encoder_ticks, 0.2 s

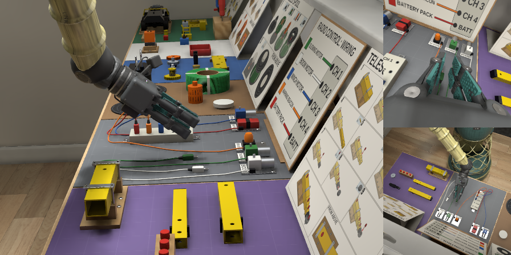R joints 135 18 31 119 53 56 -50, 799 -146 84, 75 -24 -61, -31 -95 -1, 19. Torso joints 465. Camera 324 -1335 493, 36 88 -31, 92 -39 -4
3580,2254,2398,3402,2648,2691,1484,19,465

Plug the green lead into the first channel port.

3567,2258,2394,3406,2617,2686,1494,19,465
